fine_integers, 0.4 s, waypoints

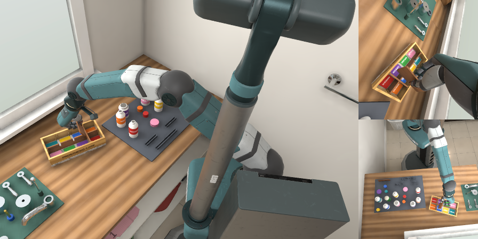R 288 644 139, 48 -15 -87, -43 82 -38, 2, tips 15 38 125, 24 55 126, 6 56 125. Base. Camera -402 282 1013, 67 -3 -75, 8 -99 11
28840,64433,13919,-7341,25743,-3913,250,1477,3826,12456,2381,5524,12599,622,5628,12540,0,0,0

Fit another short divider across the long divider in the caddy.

26797,68391,10491,-8605,25155,-3981,50,1520,4077,12404,2348,5384,12553,608,5565,12436,13,0,3
